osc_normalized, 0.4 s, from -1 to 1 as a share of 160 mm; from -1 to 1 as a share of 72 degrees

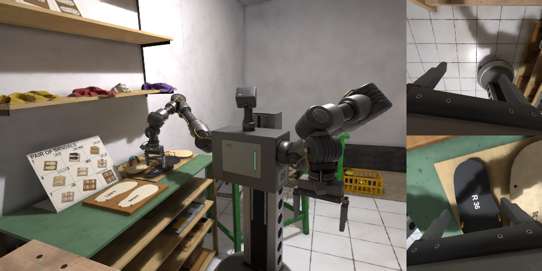R 198 -562 69, 0 0 -100, 23 -97 0, 106. L 456 439 161, 0 0 -100, 0 -100 0, 110. Base. Camera 1158 599 568, -76 -61 -22, -62 78 -5

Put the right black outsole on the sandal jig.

[-0.001, -0.005, -0.156, 0.000, 0.000, -0.003, -0.93, 0.000, 0.000, 0.000, 0.000, 0.000, 0.000, -1.00, 0.000, 0.000, 0.000]
